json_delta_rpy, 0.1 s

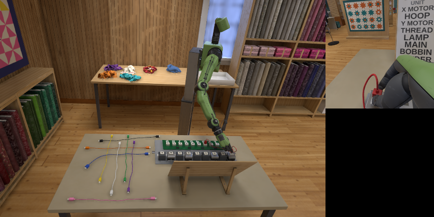R 310 -703 925, 59 13 -80, 26 -96 4, 0, tips 16 36 124, 16 59 126, 7 45 63, -10 43 56. Base. Camera 107 -1877 1801, -22 85 -47, 96 28 6

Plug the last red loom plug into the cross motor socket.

{"arm": {"position": {"x": 1.6, "y": -1.1, "z": -0.6}, "rotation": {"roll": -0.3, "pitch": 0.0, "yaw": 0.0}}}
